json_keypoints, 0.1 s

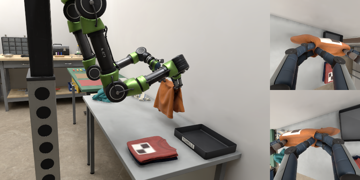R 613 -131 1081, 44 36 -82, -1 -91 -41, 0, tips 0 -8 143, 12 7 145, -12 8 145. L 613 12 1082, 44 -37 -82, -1 -91 41, 0, tips 0 8 143, 12 -8 145, -12 -8 145. Base. Camera -108 -1109 1372, 40 87 -27, 91 -41 5
{"right": {"points": [559.5, -173.8, 1179.8, 612.9, -121.5, 1085.5, 612.7, -139.7, 1077.3], "thumb": [0.0, -7.8, 142.6], "index": [11.5, 6.8, 144.5], "middle": [-11.5, 7.8, 145.2]}, "left": {"points": [560.4, 56.1, 1180.3, 612.8, 2.7, 1086.0, 612.9, 21.0, 1077.8], "thumb": [0.0, 7.6, 142.8], "index": [11.5, -8.4, 145.1], "middle": [-11.5, -8.1, 144.8]}, "base": [0.0, 0.0, 0.000]}

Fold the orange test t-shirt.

{"right": {"points": [559.3, -173.7, 1179.9, 612.8, -121.3, 1085.6, 612.6, -139.7, 1077.4], "thumb": [0.0, -0.9, 139.6], "index": [11.5, 2.1, 142.6], "middle": [-11.5, 1.9, 142.9]}, "left": {"points": [560.2, 56.3, 1180.4, 612.7, 2.9, 1086.1, 612.8, 21.3, 1077.9], "thumb": [0.0, 0.5, 139.6], "index": [11.5, -3.3, 142.7], "middle": [-11.5, -3.5, 142.7]}, "base": [-0.1, -0.1, 0.000]}
